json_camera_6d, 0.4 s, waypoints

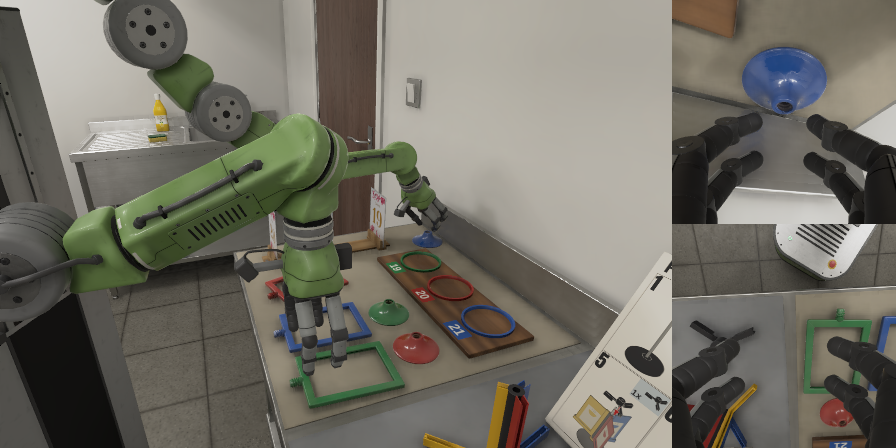R -30 156 567, 2 92 40, -30 -37 88, 71, tips 18 -44 147, 18 44 146, -18 43 146, -18 -44 146. L 270 -12 1210, 45 61 65, -63 -30 71, 36, tips 18 26 147, 18 -26 147, -18 -26 147, -18 26 147. Base. Camera 541, -2 -92 -40
{"right": {"position": [-0.030, 0.156, 0.567], "rotation": [-0.954, 0.134, -0.269, -0.300, -0.375, 0.877], "gripper": 0.071, "thumb": [0.018, -0.044, 0.147], "index": [0.018, 0.044, 0.146], "middle": [-0.018, 0.043, 0.146], "ring": [-0.018, -0.044, 0.146]}, "left": {"position": [0.270, -0.012, 1.210], "rotation": [-0.631, 0.735, -0.249, -0.632, -0.300, 0.714], "gripper": 0.036, "thumb": [0.018, 0.026, 0.147], "index": [0.018, -0.026, 0.147], "middle": [-0.018, -0.026, 0.147], "ring": [-0.018, 0.026, 0.147]}, "base": [0.000, 0.000, 0.000]}

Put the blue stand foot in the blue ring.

{"right": {"position": [-0.030, 0.156, 0.567], "rotation": [-0.954, 0.134, -0.269, -0.300, -0.374, 0.877], "gripper": 0.072, "thumb": [0.018, -0.044, 0.146], "index": [0.018, 0.044, 0.146], "middle": [-0.018, 0.044, 0.146], "ring": [-0.018, -0.044, 0.146]}, "left": {"position": [0.278, 0.007, 1.223], "rotation": [-0.630, 0.735, -0.250, -0.633, -0.300, 0.714], "gripper": 0.035, "thumb": [0.018, 0.026, 0.147], "index": [0.018, -0.026, 0.147], "middle": [-0.018, -0.026, 0.147], "ring": [-0.018, 0.026, 0.147]}, "base": [0.000, 0.000, 0.000]}
